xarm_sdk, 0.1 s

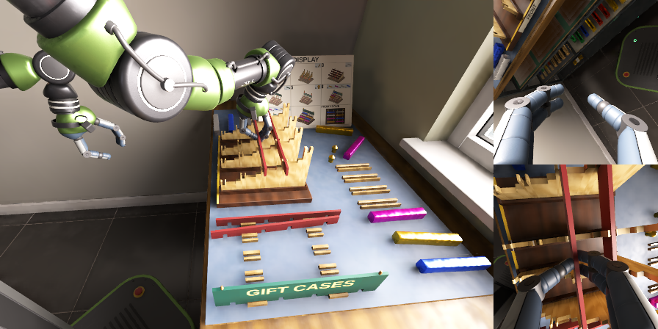R 630 -149 138, 26 -2 -97, 66 -73 19, 0, tips 0 -9 144, 12 7 146, -12 7 146. L 303 142 135, 42 -11 -90, -91 -2 -42, 36, tips 0 27 146, 12 -26 147, -12 -26 147. Base. Camera 137 -508 523, 60 49 -64, 64 -77 1
right.set_servo_cartesian([630.4, -149.1, 138.4, 168.9, -10.2, 43.8])
right.set_gripper_position(0)
right.move_thumb(0.0, -8.9, 143.7)
right.move_index(11.5, 7.2, 146.2)
right.move_middle(-11.5, 7.3, 146.1)
left.set_servo_cartesian([303.4, 141.5, 135.3, -155.0, -6.3, -91.4])
left.set_gripper_position(240)
left.move_thumb(0.0, 27.1, 145.9)
left.move_index(11.5, -25.6, 146.7)
left.move_middle(-11.5, -25.6, 146.7)
base.move(0.0, 0.0, 0.0)

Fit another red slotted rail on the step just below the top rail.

right.set_servo_cartesian([630.1, -149.6, 130.2, 168.9, -10.2, 43.8])
right.set_gripper_position(2)
right.move_thumb(0.0, 20.1, 125.8)
right.move_index(11.5, -19.1, 130.9)
right.move_middle(-11.5, -19.7, 129.1)
left.set_servo_cartesian([303.4, 141.4, 135.3, -155.0, -6.3, -91.4])
left.set_gripper_position(243)
left.move_thumb(0.0, 27.3, 146.0)
left.move_index(11.5, -25.9, 146.8)
left.move_middle(-11.5, -25.9, 146.8)
base.move(-0.1, 0.1, 0.0)
